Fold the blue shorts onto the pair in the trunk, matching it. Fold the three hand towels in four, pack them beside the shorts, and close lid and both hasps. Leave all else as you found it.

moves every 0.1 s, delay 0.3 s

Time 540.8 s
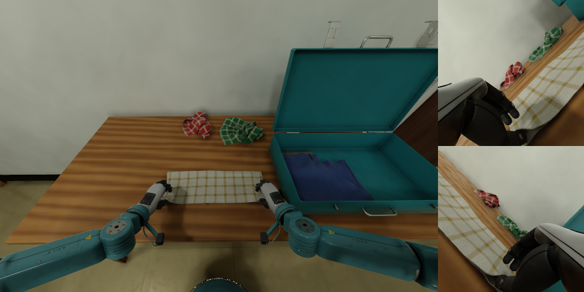C545 R539636321492590543483456588022t515529624i521566625m504565625e614583254 L450636320507590544485544412022t515472624i521435625m504435625e381582245 E500546

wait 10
R503500499 L497500499
R508500498 L493500498
R512499497 L489500496
R514498496 L486499495
R515498496 L485498495
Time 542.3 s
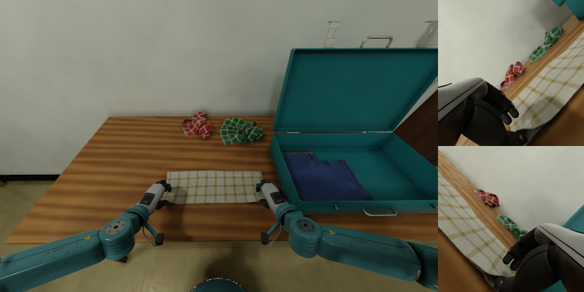C545 R540636321492590543483456588022t515528625i521565625m504566625e615583254 L449636320507590544485544412023t515472624i521434625m504434625e380581245 E500546

R514497495 L485497496499501500500
R510494496497498499500 L487494496496503500500
R506490496494495498500 L489490496494505501500
R502486497493494498500 L492487497493506502500
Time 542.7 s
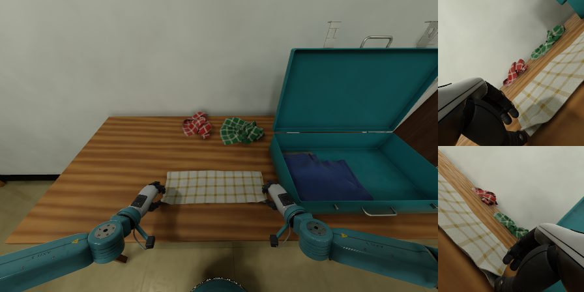C545 R546635319492590543483456588022t515528625i521565625m504566625e619580251 L443635318507590544485544412023t515472624i521434625m504434625e377577242 E500546

R500485498493494498500 L495485498493507502500
R500484499494494499500 L497484499493506501500
R500484499494494499500 L498484499494505501500
R500485500495495499500 L498485500495505501500
